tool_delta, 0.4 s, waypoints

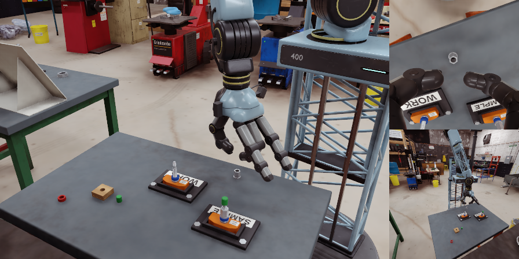R 94 436 712, 4 100 -4, 63 -5 -77, 26, tips 0 -26 158, 30 124 157, 0 23 161, -30 122 159. Camera 1353, -1 46 89, 100 2 0

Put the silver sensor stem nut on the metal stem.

R506501522500501487499t500500500i500500500m500500500r500504496
